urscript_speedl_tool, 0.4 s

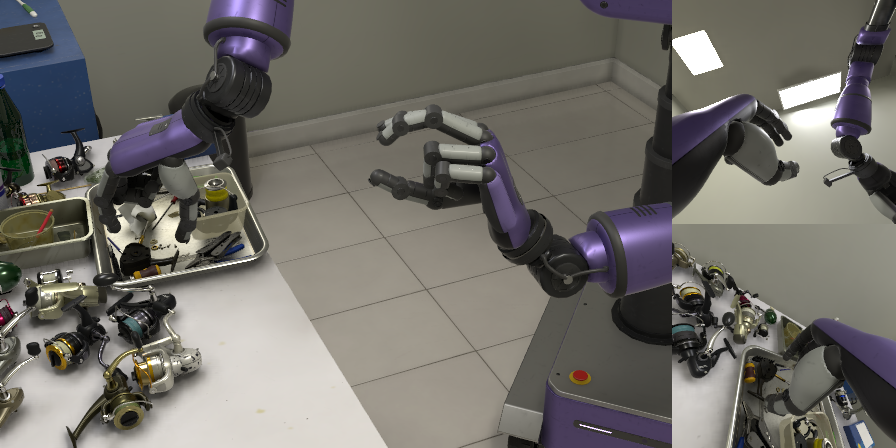R -373 982 1580, -12 99 12, -99 -13 10, 64, tips 27 20 218, 27 145 219, 11 76 130, -17 70 115, -37 69 104. L 54 770 1423, -99 -17 1, -17 99 2, 53, tips 26 -42 218, 41 -121 219, 11 -121 219, -17 -70 116, -38 -68 104. Camera 1063, -2 53 85, 100 4 0

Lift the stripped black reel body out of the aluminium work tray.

speedl(in_tool([0.000, 0.000, 0.000, 0.00, 0.00, 0.00]), a=5) # right
rq_move(158) # right
set_thumb([0.000, 0.000, 0.000]) # right
set_index([0.000, 0.000, 0.000]) # right
set_middle([0.000, 0.000, 0.000]) # right
set_ring([0.000, 0.000, 0.000]) # right
set_little([0.000, 0.000, 0.000]) # right
speedl(in_tool([-0.001, 0.000, 0.001, 0.00, 0.00, 0.00]), a=5) # left
rq_move(173) # left
set_thumb([0.000, 0.000, 0.000]) # left
set_index([0.000, 0.000, 0.000]) # left
set_middle([0.000, 0.000, 0.000]) # left
set_ring([0.000, 0.000, 0.000]) # left
set_little([0.000, 0.000, 0.000]) # left
